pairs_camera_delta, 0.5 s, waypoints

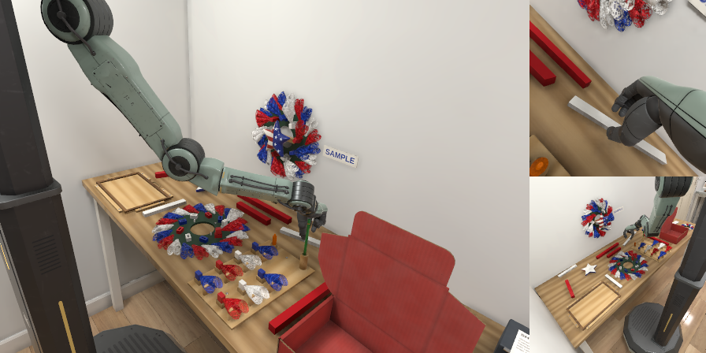R 151 192 1129, 0 86 51, 52 -44 73, 34, tips 20 30 149, 31 82 150, 8 83 150, -13 49 79. Camera 1479, 6 -91 -41

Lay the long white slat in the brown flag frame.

position x=+1 y=+22 z=+12 rotation rx=-3.9 ry=-1.2 rz=+2.0 grip=-16 thumb thumb_x=+0 thumb_y=+7 thumb_z=+0 index index_x=+0 index_y=-9 index_z=+0 middle middle_x=+0 middle_y=-8 middle_z=+0 ring ring_x=+0 ring_y=+0 ring_z=+0
